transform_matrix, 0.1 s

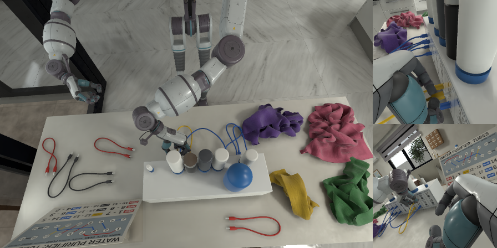R 475 -482 183, 9 90 -42, 98 -2 17, 12, tips 24 36 133, 26 81 136, 9 55 93. L 784 -120 88, 41 1 -91, 4 -100 1, 0, tips 25 -43 133, 27 -70 136, 8 -57 78. Base. Camera 1049 -53 970, -43 -2 -90, 6 100 -5
right matrix: -0.148 0.985 0.091 0.475 0.433 -0.018 0.901 -0.482 0.889 0.173 -0.423 0.183; gripper: 0.012; thumb: 0.024 0.036 0.133; index: 0.026 0.081 0.136; middle: 0.009 0.055 0.093
left matrix: 0.913 0.044 0.406 0.784 0.045 -0.999 0.006 -0.120 0.406 0.012 -0.914 0.088; gripper: 0.000; thumb: 0.025 -0.043 0.133; index: 0.027 -0.070 0.136; middle: 0.008 -0.057 0.078
base: 0.000 0.000 0.000

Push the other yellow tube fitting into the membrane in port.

right matrix: -0.148 0.985 0.091 0.475 0.432 -0.018 0.901 -0.482 0.889 0.173 -0.423 0.183; thumb: 0.023 0.036 0.133; index: 0.026 0.082 0.136; middle: 0.008 0.055 0.092
left matrix: 0.923 0.043 0.383 0.784 0.044 -0.999 0.005 -0.120 0.383 0.013 -0.924 0.089; thumb: 0.027 -0.059 0.126; index: 0.030 -0.055 0.127; middle: 0.008 -0.056 0.079
